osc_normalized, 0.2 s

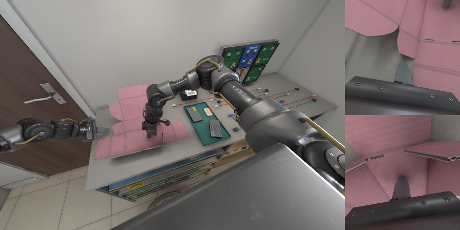R 496 -38 17, 3 26 -97, -99 13 0, 0. L 617 181 34, 26 -61 -75, -92 8 -39, 0. Base. Camera 118 -29 605, 60 -26 -75, -39 -92 0

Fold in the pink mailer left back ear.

[0.000, 0.000, 0.000, 0.000, 0.000, 0.000, 1.00, 0.055, -0.140, -0.045, -0.006, -0.046, -0.044, 1.00, 0.000, 0.000, 0.000]
